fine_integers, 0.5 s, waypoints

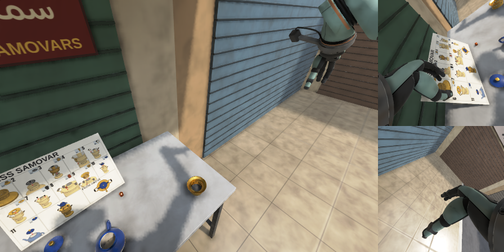R 521 -440 576, 0 0 -100, 50 -87 0, 81, tips 13 -10 103, 18 89 104, 3 90 105. L 401 608 290, 0 0 -100, -93 37 0, 35, tips 13 -16 104, 20 -63 105, 5 -63 105. Base. Camera 111 -9 744, 80 -9 -60, -10 -99 1
52111,-43993,57578,30313,8112,0,8060,1262,-1037,10329,1783,8899,10428,340,8963,10528,40119,60842,28968,-17559,26039,24,3505,1299,-1570,10424,2049,-6345,10476,531,-6326,10520,0,0,0

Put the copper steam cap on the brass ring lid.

51957,-43835,57735,30292,8108,48,8060,1258,-1031,10331,1784,8896,10429,337,8961,10529,42544,55468,25488,-18935,25088,27,3494,1314,-1544,10426,2046,-6351,10474,528,-6333,10516,3,-6,1
